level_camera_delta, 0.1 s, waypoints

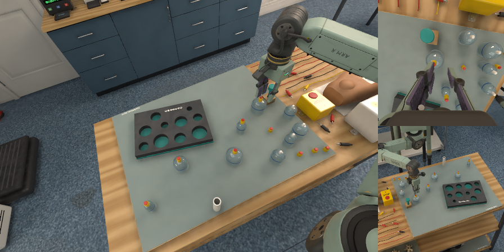R 224 499 462, 0 100 1, 54 0 -84, 31. Base. Camera 624, -9 82 57, 99 11 0

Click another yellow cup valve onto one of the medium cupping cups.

R514519441500500500500 B500500500
